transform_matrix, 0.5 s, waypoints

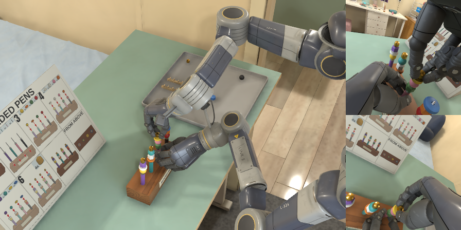R 544 -85 157, 0 1 -100, 84 -54 -1, 5, tips 14 36 125, 24 57 126, 6 56 125, -10 41 61, -22 40 55. L 539 -80 86, 74 -36 -57, -43 -90 0, 6, tips 15 -37 124, 21 -58 125, 4 -58 126, -12 -53 122, -27 -54 109. Base. Camera 393 808 1111, 9 -71 -70, -99 -12 0
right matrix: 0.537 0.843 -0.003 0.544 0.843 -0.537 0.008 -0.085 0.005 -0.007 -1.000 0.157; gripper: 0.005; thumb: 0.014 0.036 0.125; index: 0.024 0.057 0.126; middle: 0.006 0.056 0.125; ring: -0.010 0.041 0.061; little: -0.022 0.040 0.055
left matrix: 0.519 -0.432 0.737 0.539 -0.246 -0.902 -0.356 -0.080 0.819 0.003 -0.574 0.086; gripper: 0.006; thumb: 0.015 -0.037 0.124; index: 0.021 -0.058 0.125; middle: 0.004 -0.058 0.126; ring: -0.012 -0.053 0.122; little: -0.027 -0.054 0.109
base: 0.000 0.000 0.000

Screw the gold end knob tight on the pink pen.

right matrix: 0.615 0.788 -0.007 0.543 0.788 -0.615 -0.001 -0.085 -0.005 -0.005 -1.000 0.156; gripper: 0.013; thumb: 0.014 0.031 0.125; index: 0.024 0.062 0.126; middle: 0.006 0.061 0.125; ring: -0.010 0.041 0.062; little: -0.021 0.040 0.055
left matrix: 0.517 -0.432 0.739 0.539 -0.243 -0.902 -0.357 -0.080 0.821 0.005 -0.572 0.086; gripper: 0.000; thumb: 0.017 -0.050 0.120; index: 0.020 -0.050 0.122; middle: 0.005 -0.053 0.123; little: -0.027 -0.055 0.109
